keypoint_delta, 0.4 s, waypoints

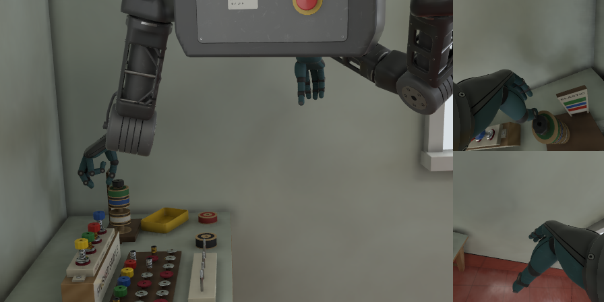R 200 224 1631, 0 100 0, 33 0 94, 96, tips 15 -12 123, 21 106 124, 4 106 125, -13 107 122. L -344 431 1627, 0 100 -1, 97 0 26, 31, tips 19 -28 123, 24 -73 125, 6 -74 125, -10 -40 66. Base. Camera 591, -1 21 98, 100 3 0

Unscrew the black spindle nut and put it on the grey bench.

R501500500500500501500499501 L527502508511501502492501498t493510501i500500500m500500500r500500500 B500500500
